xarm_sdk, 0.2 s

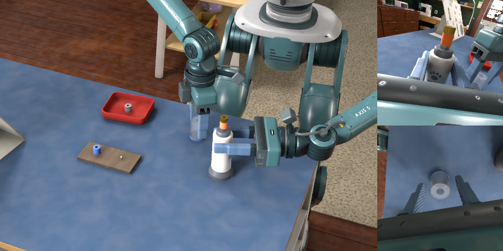R 469 -117 34, 1 0 -100, 87 50 1, 58. L 579 -44 91, 26 -97 0, -97 -26 0, 40. Camera 1569 158 913, -76 -21 -61, -27 96 2
right.set_servo_cartesian([469.3, -117.0, 33.7, 179.5, 0.4, 119.9])
right.set_gripper_position(447)
left.set_servo_cartesian([578.7, -44.3, 90.8, -153.7, -89.7, -101.4])
left.set_gripper_position(310)

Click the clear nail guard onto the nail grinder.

right.set_gripper_position(138)
left.set_servo_cartesian([578.8, -44.6, 90.9, -144.5, -89.7, -110.5])
left.set_gripper_position(7)
